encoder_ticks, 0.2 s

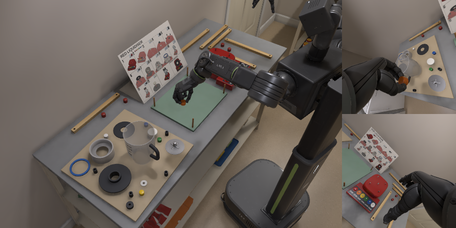R joints 145 52 -109 113 106 -72 41, 449 -154 1286, 0 0 -100, 94 35 0, 81, tips 13 -10 103, 18 89 104, 3 90 105, -11 90 102, -24 88 86. L joints 32 140 -31 136 87 -69 77, 290 480 1168, -17 12 -98, -58 -81 0, 15, tips 13 -26 104, 20 -54 105, 5 -54 105, -9 -36 47, -18 -35 43. Torso joints 763. Base. Camera -378 1042 2051, 54 -40 -74, -61 -79 -1
3697,2635,808,3339,3258,1230,2517,81,13,-10,103,18,89,104,3,90,105,-11,90,102,-24,88,86,2407,3641,1697,3590,3033,1265,2924,15,13,-26,104,20,-54,105,5,-54,105,-9,-36,47,-18,-35,43,763,0,0,2048

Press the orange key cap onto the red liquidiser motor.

3697,2635,808,3340,3257,1231,2518,81,13,-10,103,18,89,104,3,90,105,-11,90,102,-24,88,86,2468,3603,1715,3602,3039,1276,2795,1,13,-36,101,19,-50,104,5,-49,104,-9,-36,46,-18,-34,43,763,0,0,2048
